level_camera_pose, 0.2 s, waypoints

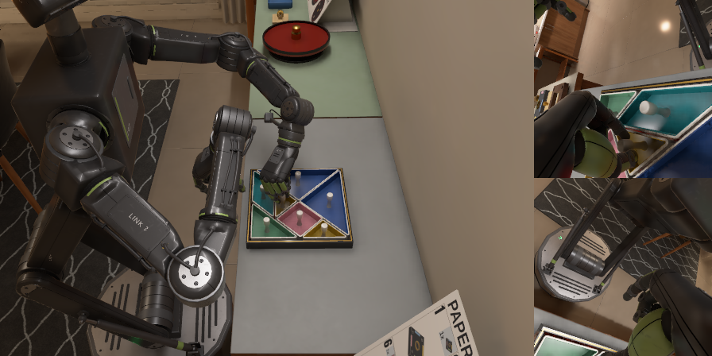R -124 757 733, 30 94 15, -94 27 21, 49, tips 15 3 124, 15 91 125, 6 43 74, -10 40 66, -22 39 59. L 9 864 805, 23 95 -22, 74 -3 67, 6, tips 16 -32 125, 16 -60 126, 7 -45 63, -10 -43 56, -22 -41 51. Base. Camera 912, -2 70 71, 100 3 0
R469689433530594515406527521049t500500500i500500500m500500500r500500500l500500500 L502716451523595478574497567006t500500500i500500500m500500500r500500500l500500500 B500500500

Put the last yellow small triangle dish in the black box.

L502715451523595478574497567012t500507499i499493499m500500501r500500501l501501501
